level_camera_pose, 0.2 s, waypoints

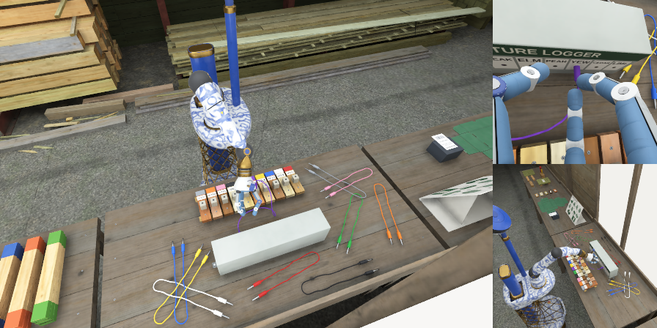R -32 932 511, -2 67 -74, -99 11 12, 26, tips 0 -40 146, 10 5 147, -10 6 147. Base. Camera 1092, -2 77 64, 100 3 0
R492733378498567426401511512026t500500500i500500500m500500500 B500500500

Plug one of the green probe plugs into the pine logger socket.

R502731386492575434404512525026t500499499
